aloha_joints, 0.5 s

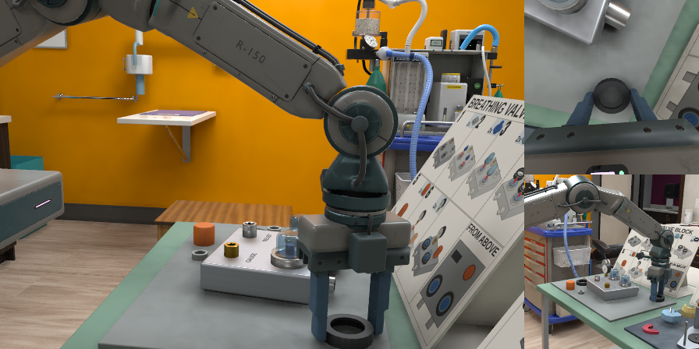R joints 26 63 18 60 -19 60 -117, 698 -203 24, 0 0 -100, 94 33 0, 56. Torso joints 563. Base. Camera 642 -716 290, -8 98 -20, 100 9 3
[0.458, 1.099, 0.320, 1.051, -0.336, 1.039, -2.045, 0.51, 0.563, 0.000, 0.000, 0.000]

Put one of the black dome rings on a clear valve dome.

[0.516, 0.959, 0.456, 1.155, -0.416, 1.116, -2.508, 0.42, 0.563, 0.000, 0.000, 0.000]
